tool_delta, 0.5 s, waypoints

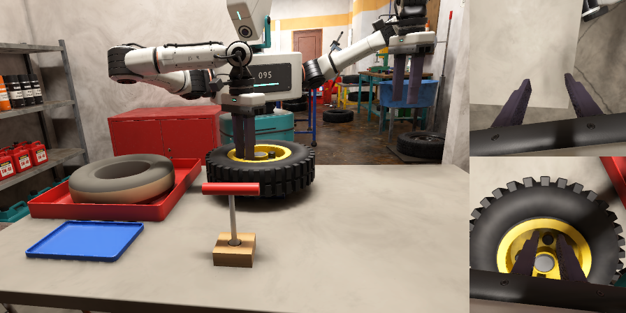R 13 238 782, 0 100 0, -59 0 81, 31. L 464 119 856, 0 100 0, -4 0 100, 62. Base. Camera 1197, -2 29 96, 100 6 0

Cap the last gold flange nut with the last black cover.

R580484441500500500529 L500500500500500500500 B500500500
